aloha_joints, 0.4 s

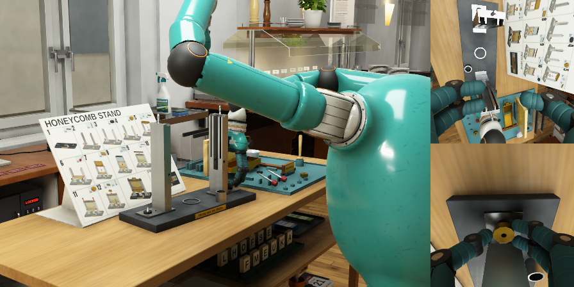R joints 110 17 -89 70 -72 67 63, 460 149 52, -3 21 -98, -99 -16 0, 24, tips 0 -21 144, 12 20 146, -12 20 145. L joints 106 88 -49 104 -74 109 52, 428 321 364, 31 -1 -95, 94 12 31, 38, tips 0 28 129, 12 -27 131, -12 -27 131. Torso joints 469. Base. Camera -743 1211 480, 75 -63 -19, -64 -77 0
[1.854, 1.537, -0.847, 1.809, -1.296, 1.900, 0.915, 0.30, 0.000, 0.028, 0.129, 0.012, -0.027, 0.131, -0.012, -0.027, 0.131, 1.915, 0.294, -1.550, 1.219, -1.259, 1.164, 1.099, 0.19, 0.000, -0.021, 0.144, 0.012, 0.020, 0.146, -0.012, 0.020, 0.145, 0.469, 0.000, 0.000, 0.000]

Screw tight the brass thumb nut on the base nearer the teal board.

[1.854, 1.537, -0.847, 1.809, -1.296, 1.900, 0.916, 0.30, 0.000, 0.028, 0.129, 0.012, -0.027, 0.131, -0.012, -0.027, 0.131, 1.877, 0.297, -1.491, 1.230, -1.325, 1.198, 0.389, 0.11, 0.000, -0.012, 0.142, 0.012, 0.013, 0.145, -0.012, 0.014, 0.144, 0.469, 0.000, 0.000, 0.000]
